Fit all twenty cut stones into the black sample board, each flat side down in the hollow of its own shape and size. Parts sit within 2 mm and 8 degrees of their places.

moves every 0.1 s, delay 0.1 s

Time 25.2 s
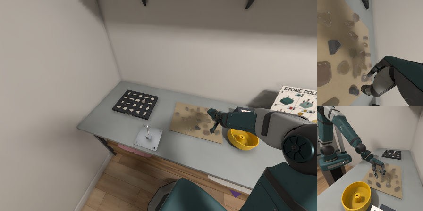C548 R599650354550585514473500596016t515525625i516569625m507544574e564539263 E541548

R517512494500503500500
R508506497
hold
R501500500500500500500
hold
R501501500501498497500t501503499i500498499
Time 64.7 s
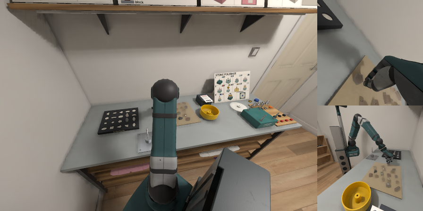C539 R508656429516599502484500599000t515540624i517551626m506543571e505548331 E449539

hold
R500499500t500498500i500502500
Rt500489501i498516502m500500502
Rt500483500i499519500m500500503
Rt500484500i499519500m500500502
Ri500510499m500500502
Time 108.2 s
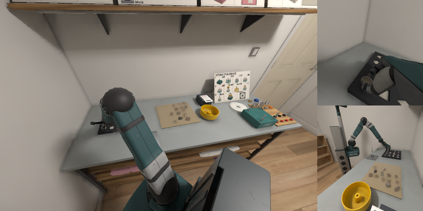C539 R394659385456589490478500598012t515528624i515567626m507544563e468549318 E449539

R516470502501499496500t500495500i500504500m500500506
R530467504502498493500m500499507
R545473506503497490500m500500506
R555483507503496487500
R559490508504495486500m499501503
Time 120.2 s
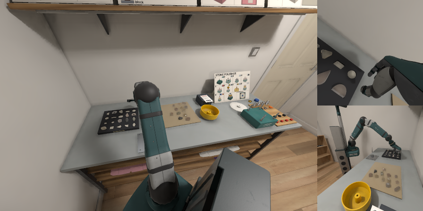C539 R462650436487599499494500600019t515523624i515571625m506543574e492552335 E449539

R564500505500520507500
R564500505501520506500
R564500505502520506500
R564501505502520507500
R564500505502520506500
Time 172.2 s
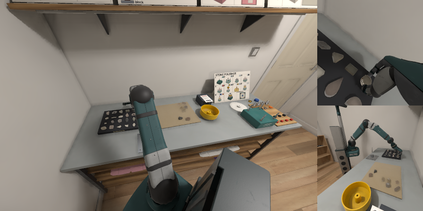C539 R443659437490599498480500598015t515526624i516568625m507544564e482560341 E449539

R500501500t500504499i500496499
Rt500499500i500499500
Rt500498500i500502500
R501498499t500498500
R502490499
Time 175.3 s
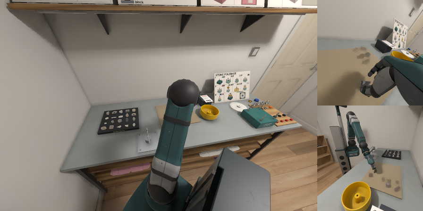C539 R548656412477594525573500569020t515522625i515571625m507544574e519544321 E449539

R511501497500503500500
R516504496500504500500t500506500i500496500
R517508496500503500500t500505500i500495500
R511513497500502500500t500505500
R504515500t500505500i500495500
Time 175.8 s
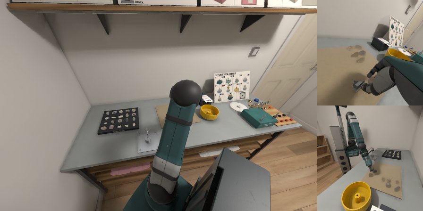C539 R555660410478594526576500565009t516530625i516565625m507544574e522545323 E449539

R500510507t499505500i500495500
R499503513500498500500t499505500i500495500
R497500516t499505500i500495500
R495500516500498500500t500505500i500495500
R493500516500497500500t500506500i500495500
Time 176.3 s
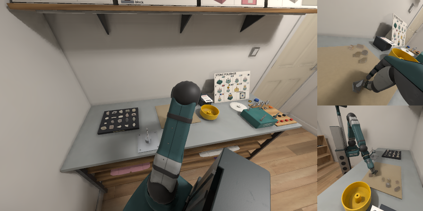C539 R554662416477594526575500566000t515537625i516559626m507544574e523548327 E449539

R490500515500497500500t501506500i501495500
R487500512500497500500t500504500i501494500
R485499510500497500500t500504499i500497499m500500499
R484500507500497500500t500504499i500496499m500500498
R483500505500497500500m500500497
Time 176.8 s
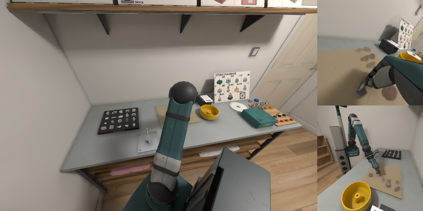C539 R547662423476594524570500571000t515542625i516554626m507544573e521550331 E449539

R482500502500496500500t500504499
R481500498500497500500i501496499m500500498
R482500495500497500500
R484499494500497500500
R486500493
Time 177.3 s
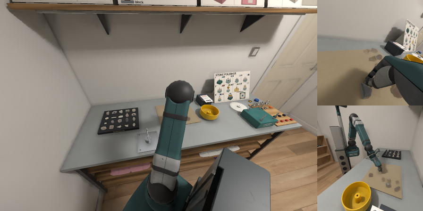C539 R539662422475594522566500575000t515542625i517554626m507544571e518549330 E449539

R489498493500499500500
R494490496500499500500
R498483499499498499500
R501486499497494495500
R503492498494489492500
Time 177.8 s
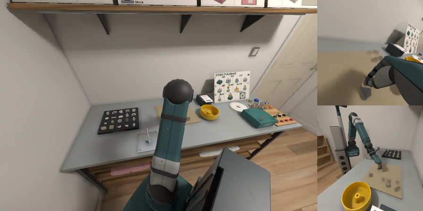C539 R535657420476595519562500579000t515542625i517554626m507544571e516545325 E449539

R504496498492484488500
R504498497492481486500
R504499496493480486500
R504499496494480485500
R504499496495479485500
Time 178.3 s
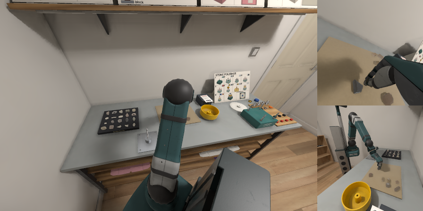C539 R539656417498600501531500595000t515542625i517554626m507544571e516545325 E449539

R503500495496480485500
R503500495498483487500
R502500496499486489500
R501501498499492494500
hold
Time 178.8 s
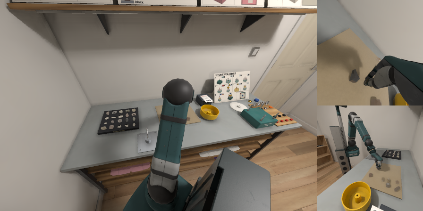C539 R541656415519598499503500600000t515542625i517554626m507544571e515544324 E449539

R500500500500500500500
hold
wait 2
R495500499500501501500
R490501499500502503500t501499499i500500499
R484504498500503504500t500490500i499510500m500500502
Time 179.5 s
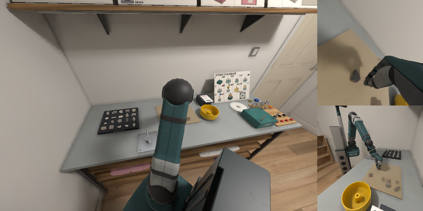C539 R539656415518598499504500600000t515542625i517554626m507544571e515544324 E449539

R482508498500504505500t500484500i498516500m499500504
R487512498500503504500t500483500i499515500
R495513500
R499509500
hold
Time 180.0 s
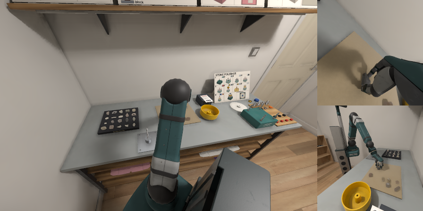C539 R533662414512599498508501600017t515525625i516569626m506544574e514545326 E449539

hold
hold
Rt500506500i500494500
hold
Rt500506500
Ri500496500
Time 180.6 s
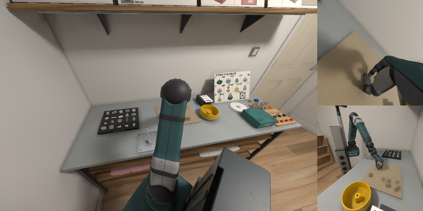C539 R533662414512599499508500600012t515528625i516566626m506544574e514546326 E449539

Rt500502499i500496499m500500499
R500501500m500500498
Ri500497499m500500497
R500500500
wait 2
R500490500t500507499i500495499m500500498
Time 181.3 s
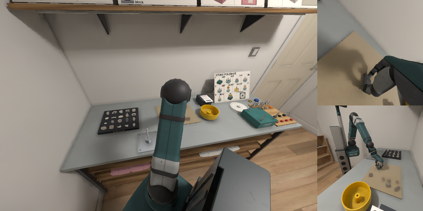C539 R533662414512599499508500600012t515527624i515564626m506544572e514546326 E449539

R496480499500499500500t501509498i501493498m500500497
R482476496500496499500
R467478493500492499500t501509498i501491498m500500497
R453485489500489499500i501492498m500500497
R444491487500487499500
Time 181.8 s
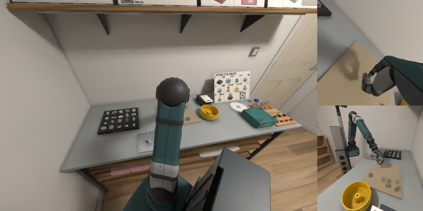C539 R521651411514599500497500600010t515529624i515564626m506544568e508540317 E449539

R440497486500486499500m500500497
R438500486500485499500
R437500486500485499500m500500497
R437500486500485500500
R437500486500484500500
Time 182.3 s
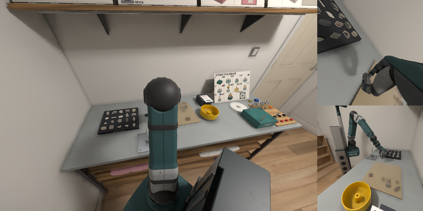C539 R493650405515599504473500596010t515529624i515564626m506544564e502538312 E449539

R436501485500484499500
R436501485500484500500
R436500485500484500500
R436500485500484500500
R436501484500484500500
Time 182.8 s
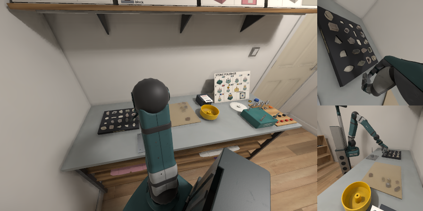C539 R457650397515598510443500582010t515529624i515564626m506544563e492538310 E449539

R436501484501485500500
R438501484501485500500
R442504485500487500500
R448506487500489500500
R462510490501492500500
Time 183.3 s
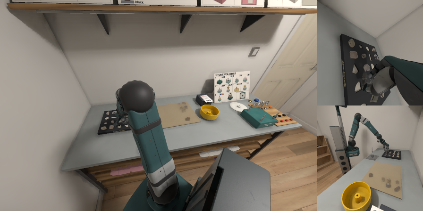C539 R430651391514598514426501567010t515529624i515564626m506544563e484540312 E449539

R478513493501495501500
R489511496
R495507498
R498503499
hold
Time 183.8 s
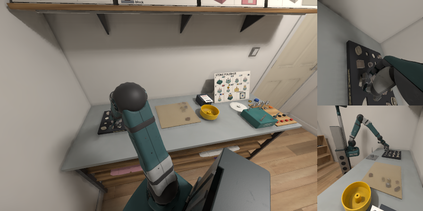C539 R421656389512598516422500562010t515529624i515564626m506544563e478543315 E449539

hold
hold
R501503500499501500500
R501505500
R501505501
R501504500
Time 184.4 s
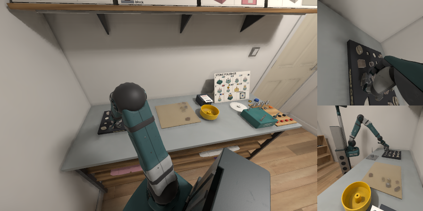C539 R422658389512598515422500563010t515529624i515564626m506544563e478544316 E449539

R500504500
R500503500
R500502500
hold
hold
